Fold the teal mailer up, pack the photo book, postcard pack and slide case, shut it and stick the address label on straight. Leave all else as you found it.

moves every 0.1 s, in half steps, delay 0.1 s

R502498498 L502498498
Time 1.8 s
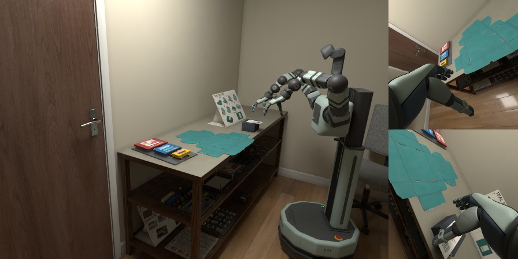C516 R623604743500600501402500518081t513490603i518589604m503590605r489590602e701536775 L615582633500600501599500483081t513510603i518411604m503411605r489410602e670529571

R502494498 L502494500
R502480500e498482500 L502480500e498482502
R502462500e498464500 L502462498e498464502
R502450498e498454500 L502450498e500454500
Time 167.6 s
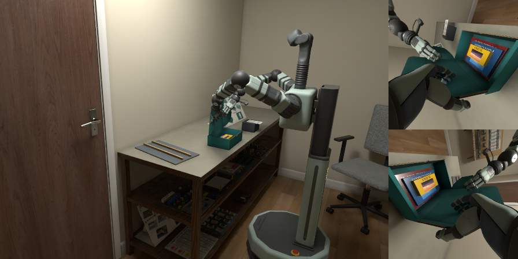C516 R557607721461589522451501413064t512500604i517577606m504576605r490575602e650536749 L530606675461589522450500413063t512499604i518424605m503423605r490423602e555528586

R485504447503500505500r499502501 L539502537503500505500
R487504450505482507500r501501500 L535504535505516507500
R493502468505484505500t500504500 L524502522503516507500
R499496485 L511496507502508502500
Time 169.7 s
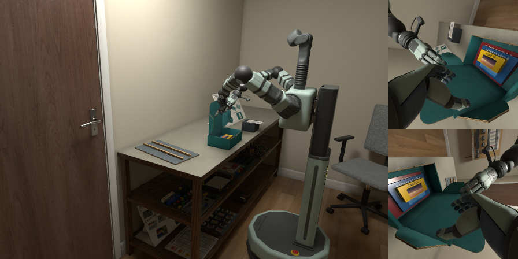C516 R557596712457587524453501412062t513502605i517577606m504576605r489577602e651531746 L538595680458587525449500414061t513497605i518424605m503423605r490423602e558522586

R516484520478518487500t500501500i500501500r500499500 L491492477501484480500
R528468541456538476500t500506500i500498500m500498500r500498500 L479486458501468459500
R534460549447546472500t500501500i500500499m500499500 L473484449501460449500
R534462549447546472500t500502500i500499500 L475484447502460447500
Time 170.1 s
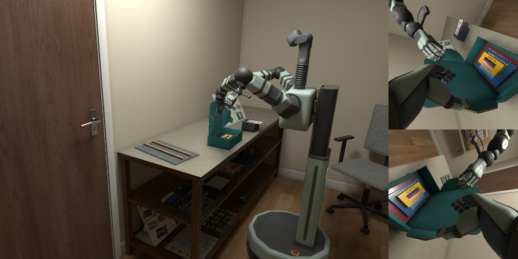C516 R561593718471595512437490423059t513505605i517576606m504575605r489576602e655531748 L535593674472594521463509408061t513497605i518424605m503423605r490423602e558524581

R532464550447546472500t500499500i500499500 L475486447501460449500
R528468547447546472500t500501500i500497500m500498500r500498500 L473486449501460449500
R519470541448546474500t500505500i500496500 L468488452501460449500
R507472534450550478500t500501500i500499500m500499500 L464490459501462451500t500502500i500498500m500498500r500498500
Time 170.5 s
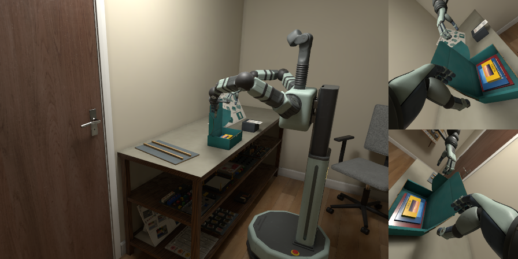C516 R567586727490597480413482455057t513505605i517574605m504574605r489575602e663535751 L530591663504598519497519402061t513497605i518424605m503423605r490423602e558529571

R490474526452556485500t500502500i500497500m500497500r500497500 L456494478508476467500t500503500i500497500
R477478521457560490500t500505500i500496500r500495500 L447500500513490487500t500502500i500498500m500499500
R469480518457562490500t500501500i500499500m500499500r500499500e502524509 L436504520518498500500t500504500i500496500m500496500r500496500
R466480513457562492500t500503500i500497500m500497500r500497500 L432506530519502506500m500497500r500497500
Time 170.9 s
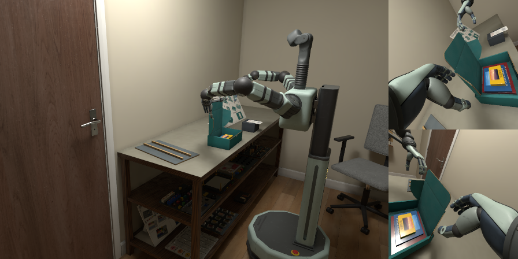C516 R565581731487589456402483495051t513508605i517571605m504572605r489572602e667539753 L522590660521594526516523404065t513499605i518422605m503422605r489421602e556535568

R465484509457562492500t500503500i500496500m500495500r500495500 L454506520513502505500
R466486498461558493500t500504500i500495500
R468498478474538496500t500504500i500496500m500495500r500496500
R470510458488518499500t500505500m500499500r500497500
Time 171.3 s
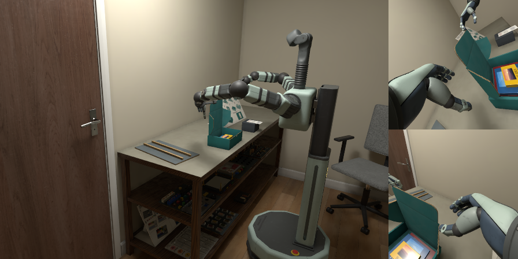C516 R555577732466572440411496545042t513512605i517566605m504567605r489566602e666542754 L512591664519592534514532406071t513503605i518419605m503419605r489419602e552539573

R469522448t499500500m500499500r500499500
R467524445t500502500i500496500m500496500r500496500
R473518455t500505500i500493500m500492500r500495500
R485510468t500509500i500490500m500490500r500494500
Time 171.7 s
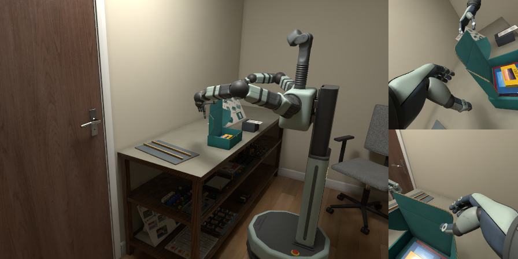C516 R548581722464571439413497549036t513515605i517563605m504564605r489563602e659542753 L512591664518592534514532406072t513503605i518419605m503419605r489419602e552539573

R496502483t500511500i500490500m500489500r500492500
Rt500504500i500495500m500494500r500495500
R502498498t500504500i500496500m500496500r500495500
Rt500502499m500498499r500496500
